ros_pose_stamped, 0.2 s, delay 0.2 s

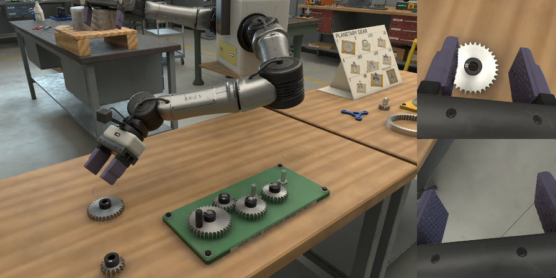R 542 45 355, 25 38 -89, 92 -37 10, 94. L 593 583 98, 69 42 -59, 52 -86 0, 56. Base. Camera 551 1290 493, -26 -87 -43, -96 29 -1
right_pose: {position: {x: 0.5423, y: 0.0451, z: 0.3549}, orientation: {x: -0.800, y: -0.553, z: -0.216, w: 0.088}}
right_gripper: {position: 0.0940}
left_pose: {position: {x: 0.5934, y: 0.5834, z: 0.0979}, orientation: {x: -0.858, y: -0.240, z: -0.437, w: 0.122}}
left_gripper: {position: 0.0555}
base: {forward: 0.0000, left: 0.0000, turn_left: 0.000}

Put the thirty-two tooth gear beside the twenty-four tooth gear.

right_pose: {position: {x: 0.5426, y: 0.0449, z: 0.3550}, orientation: {x: -0.800, y: -0.553, z: -0.216, w: 0.088}}
left_pose: {position: {x: 0.5959, y: 0.5967, z: 0.0778}, orientation: {x: -0.858, y: -0.256, z: -0.428, w: 0.126}}
base: {forward: -0.0001, left: -0.0001, turn_left: 0.000}
